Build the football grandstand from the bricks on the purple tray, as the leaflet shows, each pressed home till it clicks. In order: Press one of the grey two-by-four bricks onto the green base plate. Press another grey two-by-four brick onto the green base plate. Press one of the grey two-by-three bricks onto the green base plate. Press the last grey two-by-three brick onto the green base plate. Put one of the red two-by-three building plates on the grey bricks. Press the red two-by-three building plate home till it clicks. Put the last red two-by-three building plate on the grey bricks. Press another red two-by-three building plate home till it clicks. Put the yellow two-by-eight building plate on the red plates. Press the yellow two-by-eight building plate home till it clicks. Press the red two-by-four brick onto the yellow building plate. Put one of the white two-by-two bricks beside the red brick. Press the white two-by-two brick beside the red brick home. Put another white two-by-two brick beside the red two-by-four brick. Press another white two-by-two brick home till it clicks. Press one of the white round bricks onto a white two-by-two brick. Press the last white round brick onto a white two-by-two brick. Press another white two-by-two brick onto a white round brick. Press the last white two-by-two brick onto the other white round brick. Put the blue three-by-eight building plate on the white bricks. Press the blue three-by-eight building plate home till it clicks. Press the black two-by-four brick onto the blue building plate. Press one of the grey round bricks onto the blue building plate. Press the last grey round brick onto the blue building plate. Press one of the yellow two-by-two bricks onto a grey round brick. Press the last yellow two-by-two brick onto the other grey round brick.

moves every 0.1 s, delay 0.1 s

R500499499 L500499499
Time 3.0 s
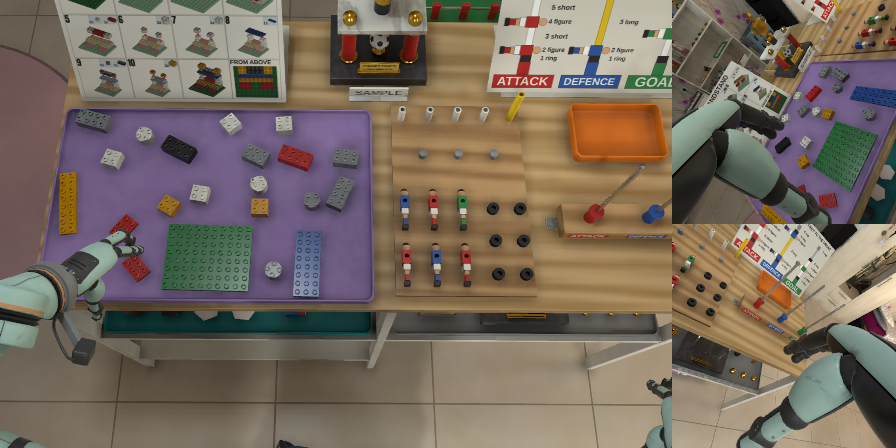C570 R604711261500600500541500591081t513490603i518589604m503590605e619687172 L432702307500600500459500409081t513510603i518411604m503410605e369703260

hold
R500500499e500497500 L500499499e499498498
Re500493498 Le498495496
Re500490498 Le497492494
Re500488498 L499500498e496491493
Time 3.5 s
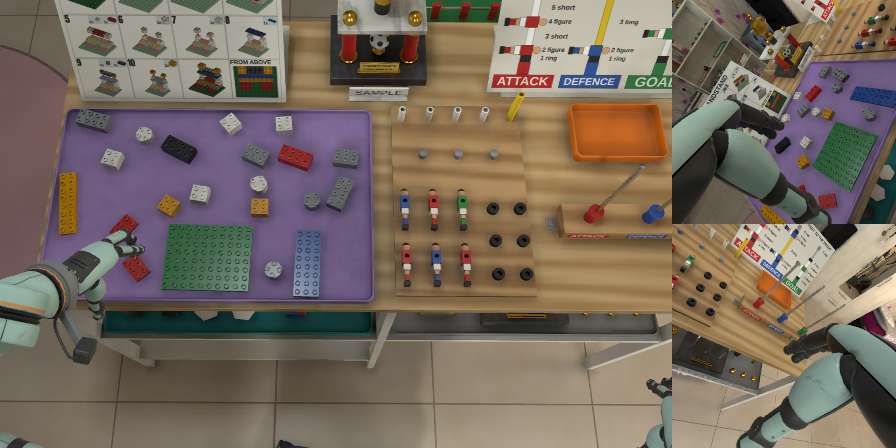C570 R604712262500600500541500591081t513490603i518589604m503590605e619686172 L432703307500600500459500409081t513510603i518411604m503410605e369702259

Re500486498 Le496489492
Re500485498 Le496487492
Re501485499 Le496487492
Re501484499 Le496486492
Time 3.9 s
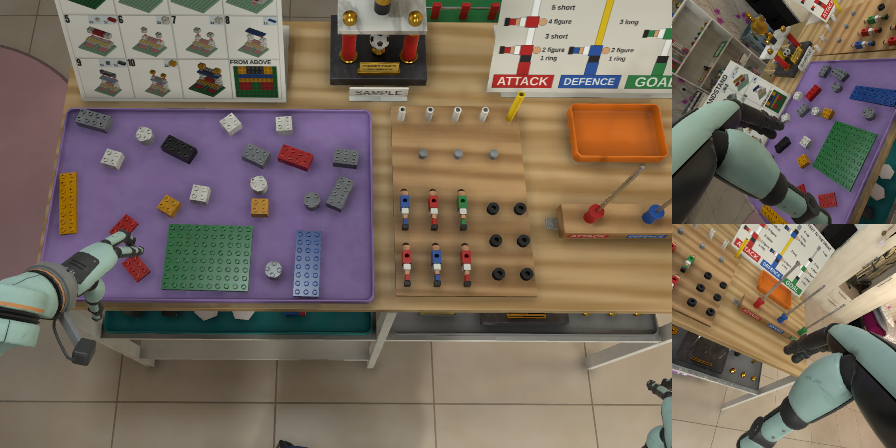C570 R604712261500600500541500591081t513490603i518589604m503590605e619679170 L432703307500600500459500409081t513510603i518411604m503410605e367698255

Re501484499 L500499499e496485491
Re501486499 Le496486492
R499499499e501488500 Le497487493
Re501489500 L500498499e497489494
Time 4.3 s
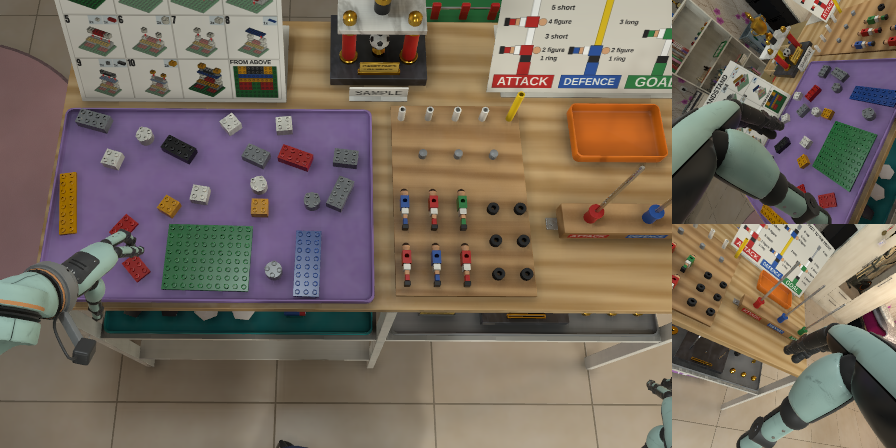C570 R604712261500600500541500591081t513490603i518589604m503590605e619672169 L432703307500600500459500409081t513510603i518411604m503410605e365691252

R500498499e501491500 Le498491496
Re500493500 L500498499
Le499496498
hold
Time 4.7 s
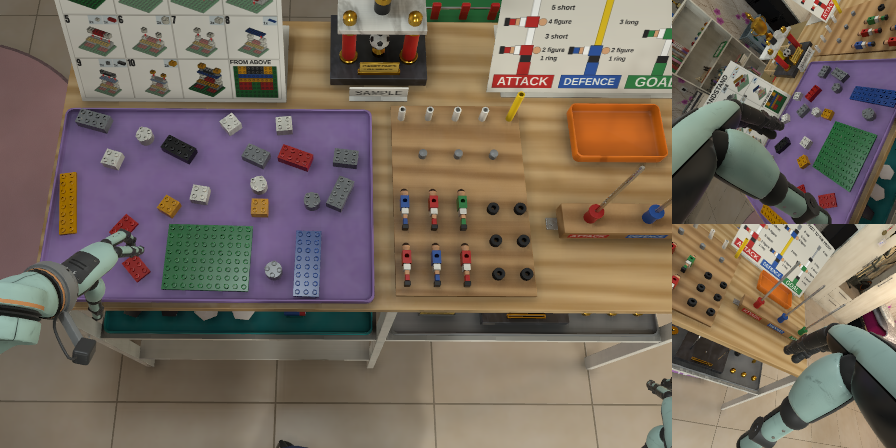C570 R604712261500600500541500591081t513490603i518589604m503590605e619668169 L432703307500600500459500409081t513510603i518411604m503410605e364687250

hold
hold
hold
hold
L500499499
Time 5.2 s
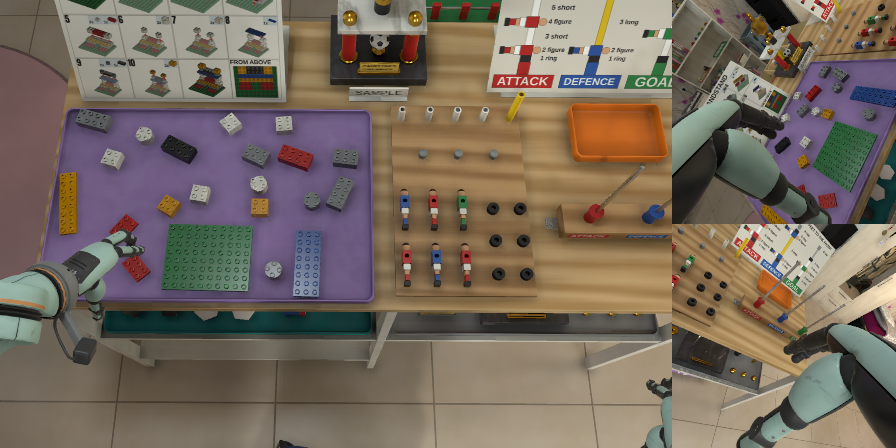C570 R604712261500600500541500591081t513490603i518589604m503590605e619668169 L432703307500600500459500409081t513510603i518411604m503410605e364687249

L500502502500499499500
L501506506499498497500e501510505
L503511509499498496500e503515509
Re500500500 L506515511499498496500e504517511
